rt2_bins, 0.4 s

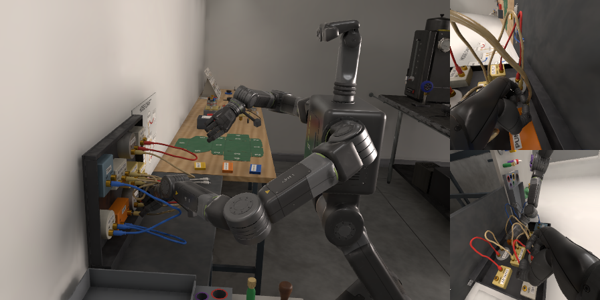R 415 -170 1115, 73 0 -69, 0 100 1, 13, tips 17 27 106, 17 67 107, 6 44 74, -10 40 66, -21 39 59. L 611 27 910, 73 0 -69, 0 100 1, 0, tips 18 -38 107, 19 -55 108, 6 -45 63, -10 -43 56, -22 -42 51. Base. Camera 309 1227 1513, 3 -96 -29, -100 -4 4

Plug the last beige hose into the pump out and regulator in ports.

0 128 128 128 128 128 128 221 128 128 128 128 128 128 128 128 128 128 128 128 128 128 128 129 128 128 128 128 128 255 128 128 128 128 128 128 128 128 128 128 128 128 128 128 128 128 128 128
